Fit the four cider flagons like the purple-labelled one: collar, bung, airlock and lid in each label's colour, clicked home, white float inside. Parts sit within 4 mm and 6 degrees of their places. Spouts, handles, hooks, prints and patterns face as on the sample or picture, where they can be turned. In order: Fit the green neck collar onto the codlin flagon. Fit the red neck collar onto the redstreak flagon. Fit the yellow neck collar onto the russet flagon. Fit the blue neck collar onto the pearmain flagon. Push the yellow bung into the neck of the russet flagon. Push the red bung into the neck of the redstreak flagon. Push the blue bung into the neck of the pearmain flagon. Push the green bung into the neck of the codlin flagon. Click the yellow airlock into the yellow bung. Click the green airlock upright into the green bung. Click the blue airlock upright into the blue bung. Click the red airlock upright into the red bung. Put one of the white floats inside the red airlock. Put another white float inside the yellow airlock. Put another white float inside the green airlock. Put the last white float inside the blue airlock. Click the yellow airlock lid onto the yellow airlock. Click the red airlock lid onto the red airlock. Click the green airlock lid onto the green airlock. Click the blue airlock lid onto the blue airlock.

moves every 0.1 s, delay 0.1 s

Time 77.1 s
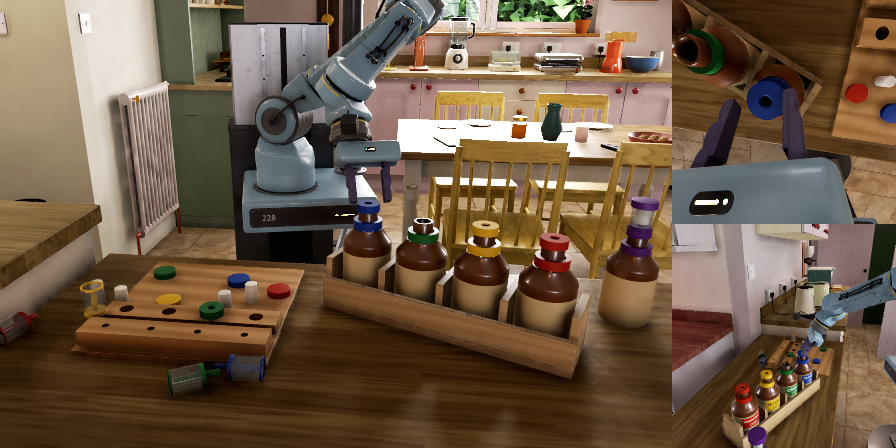C520 R511570467510582443402500483045e542497561

R477489496500505500497
R464500488500507500500e491503479
R457511483500507500500e489509467
R453519480500507500500e486513461
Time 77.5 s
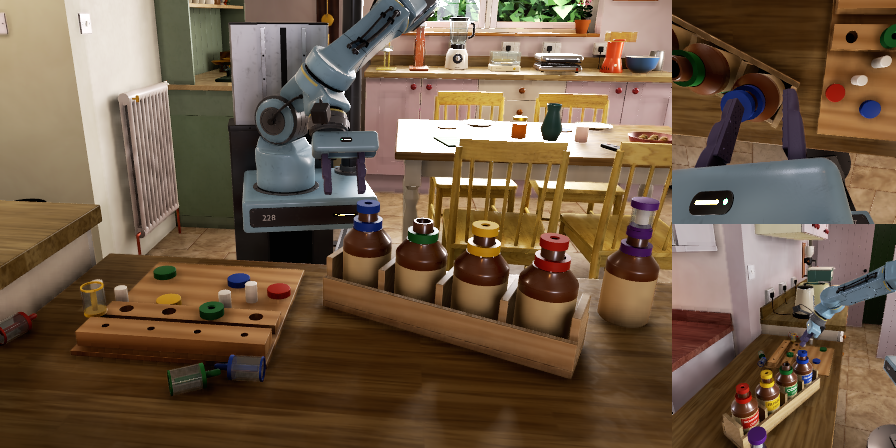C520 R499567464506582443400500490042e538495558

R454523481500507500500e484516459
R455526482500506500500e482518459
R456527482500505500500e481520459
R457528482500505500500e479522461
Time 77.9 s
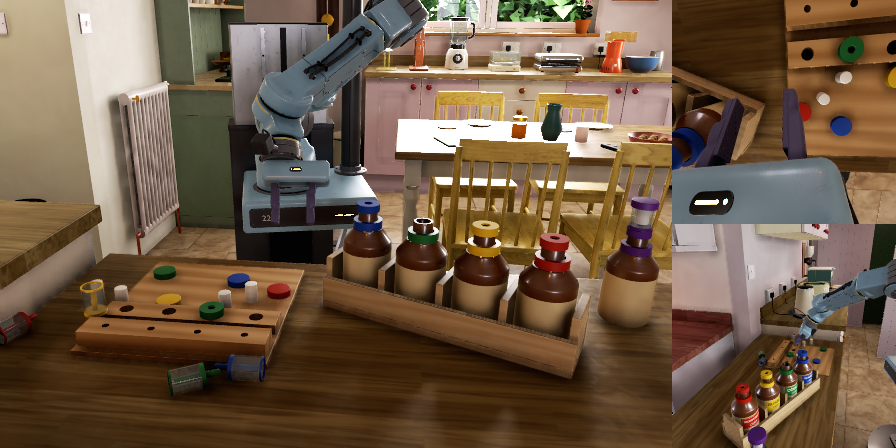C520 R478578455500582443400500500042e531501540

R458529483500505500500e477524462
R457531483500504500500e476526463
R459531483500504500500
R466530486500503500500
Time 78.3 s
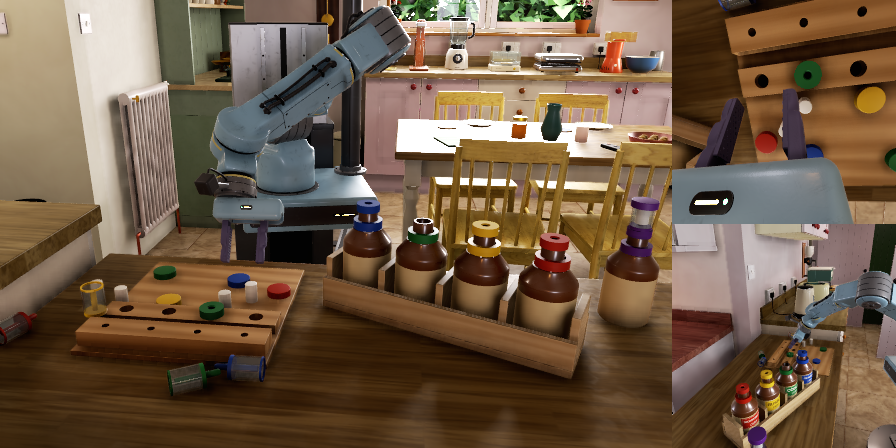C520 R459591447496582443400500507042e520512523

R473528489499502500500
R483522494
R493514497500501500500
R499505500
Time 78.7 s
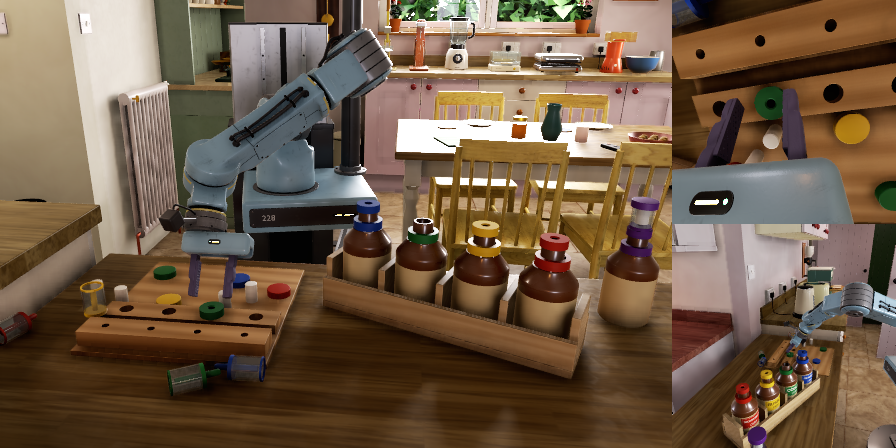C520 R449602443495582443400500510042e512521513

hold
hold
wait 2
R500503500
R500506501
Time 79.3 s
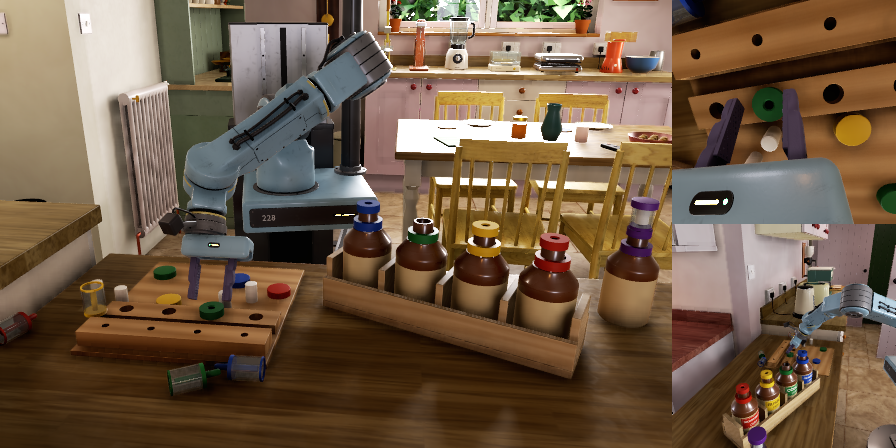C520 R449602443494582443401500510042e511522512

R501510502
R501512502
R500510501
R500506501500500500480
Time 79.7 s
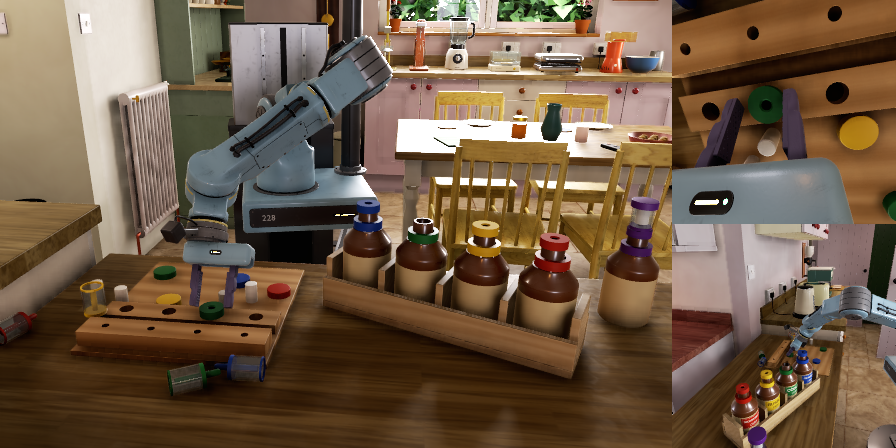C520 R450606444494582443401500510042e512525511

hold
R501501500
R501501500
hold
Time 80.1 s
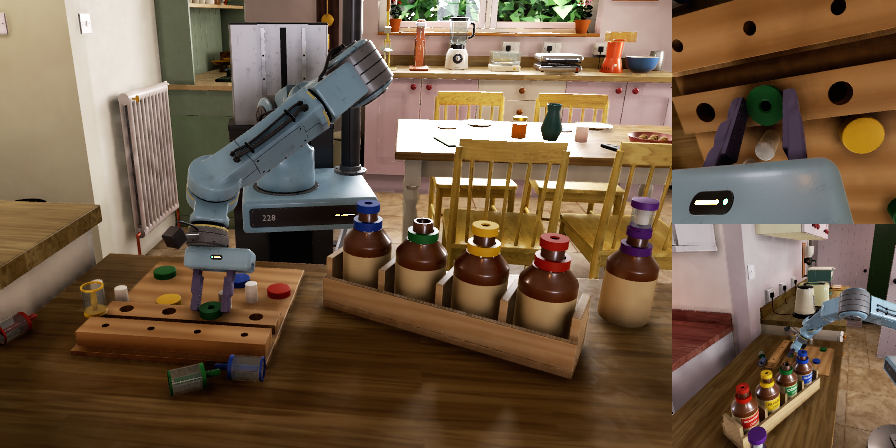C520 R450608444494582443401500510036e512526511

hold
hold
hold
hold
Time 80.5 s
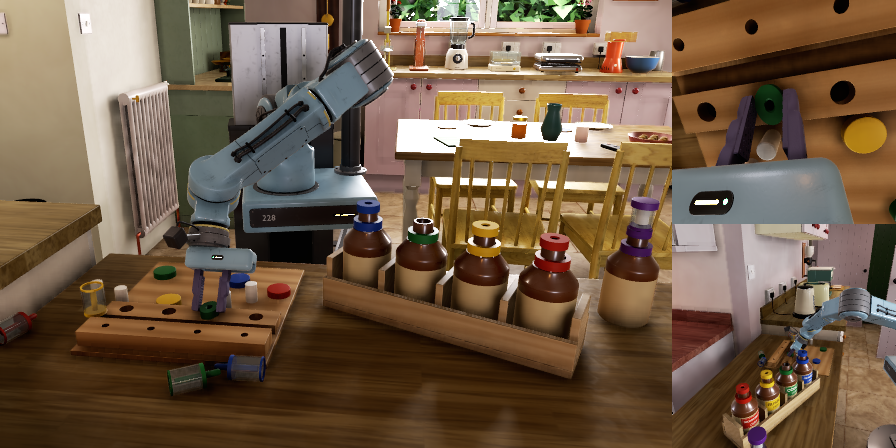C520 R450608444494582443401500510026e512526511

R499496500e502501501
R500490500500500500490
R503480500
R508473501
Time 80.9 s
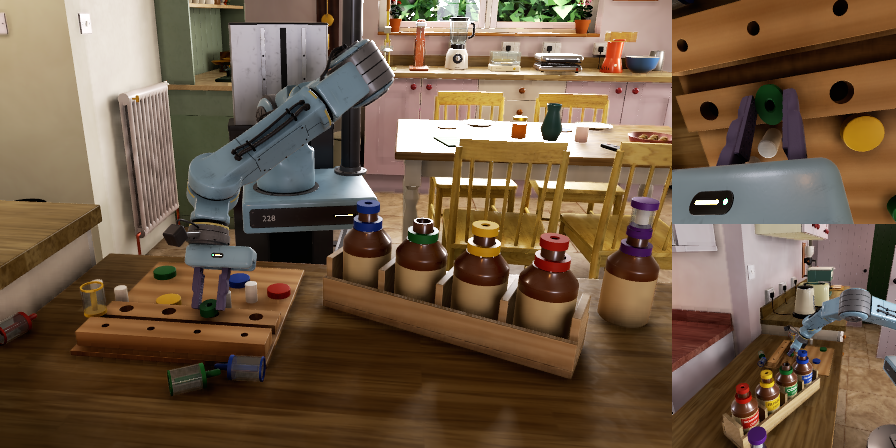C520 R450607444495582443400500510026e512525512

R519468504500498500500
R529465506500497500495
R535465507500497500500e522475528
R538464508500496501500e524476531
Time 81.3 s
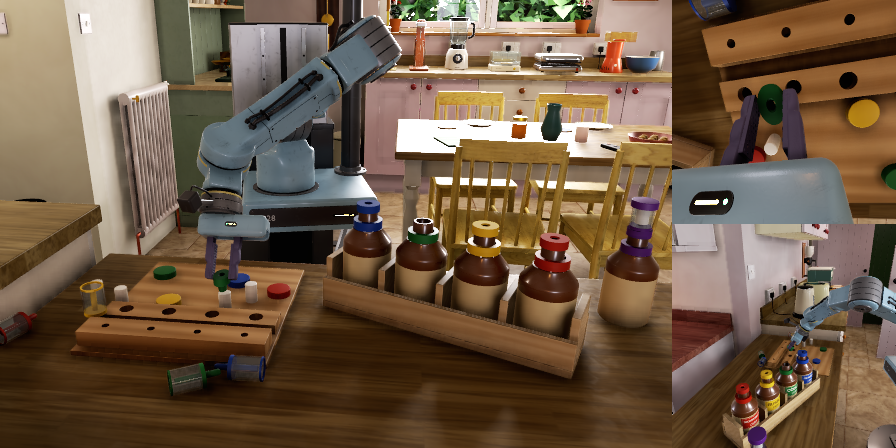C520 R458593446496582443400501508024e517514519

R540465509500496501500e522477533
R541466509500496500500e519478534
R543468509500495500500e518480534
R543469509500495500500e516483533
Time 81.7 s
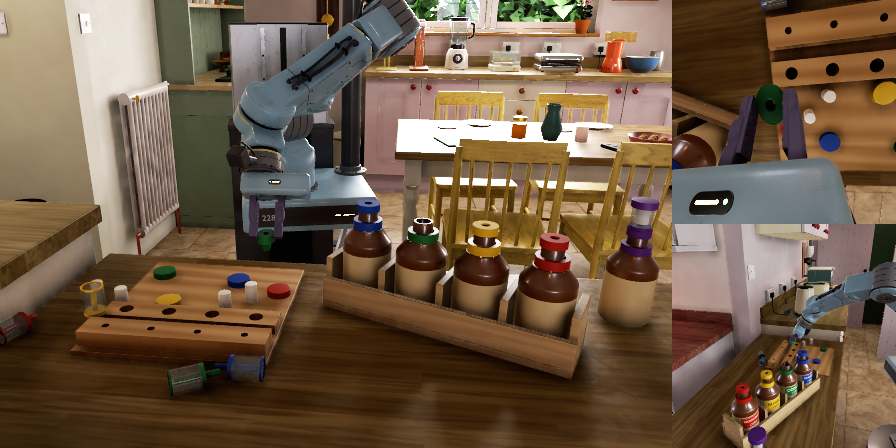C520 R475577450499582442400500501025e527504534

R544471509500495500500e515485533
R545474509500495500500e514488532
R548478510500494500500e515491531
R549482510500493500500e514494529
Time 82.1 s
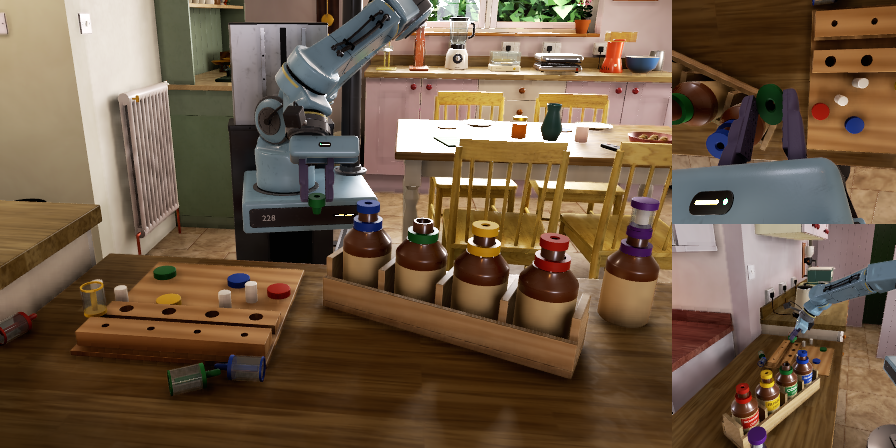C520 R492566453503582442400500495025e534497548

R551489511500492500500e514497526
R549499511500492500500e514501522
R547510510500492500500e514506517
R543517509500492500500e513509512
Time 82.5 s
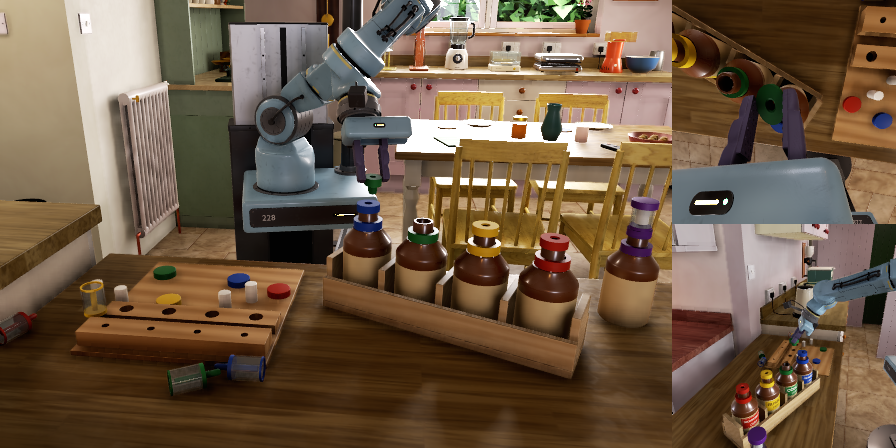C520 R517560459510582443402500482025e540496560

R530516506500493500500e509508506
R517512504500496500500
R508507502500498499500
hold
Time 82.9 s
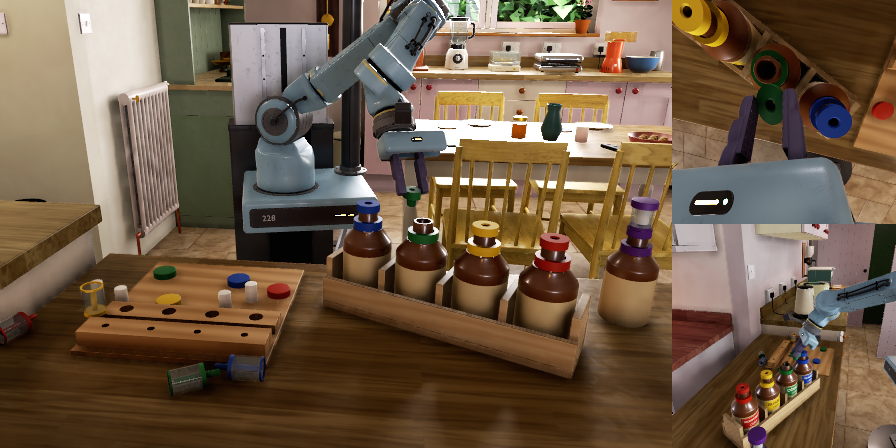C520 R531566461515582444404500473025e545499564

hold
hold
R501500496
R501501490
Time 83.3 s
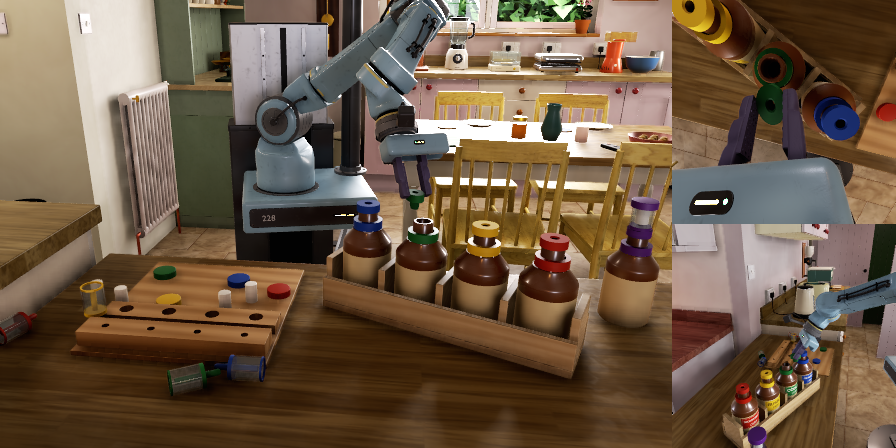C520 R531567462516582445404500472025e545499564

R502503484
R503503481
R504504485
R502505491500500500490
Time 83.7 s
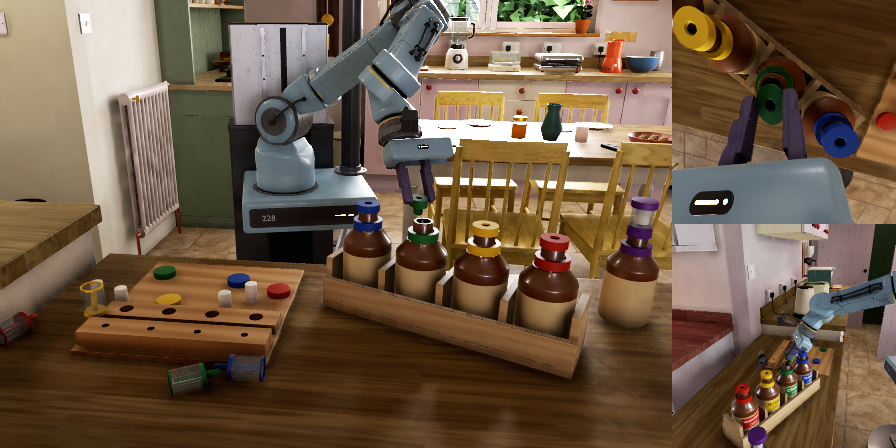C520 R532567456516582445404500472025e545502559

R501506496500500500490
R500508498500500500490
R500509500500500500490
R500510500500500500490
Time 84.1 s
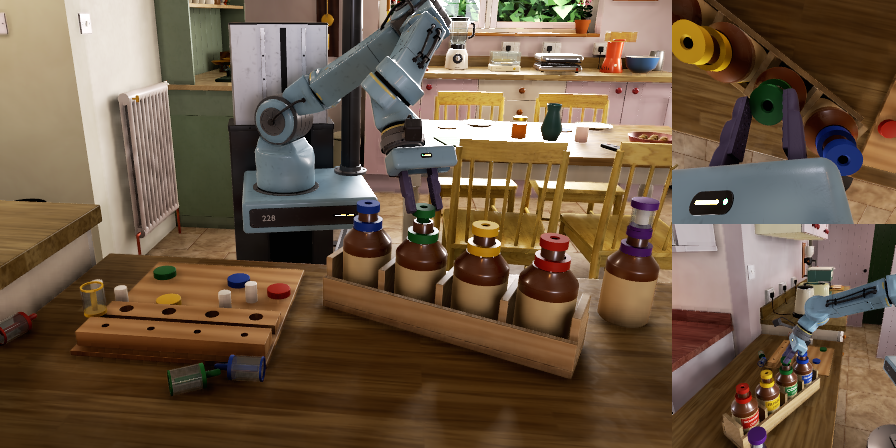C520 R533570453516582445404500472032e545504556

R500508500500500500490
R500505500500500500490
R500505500500500500490
hold
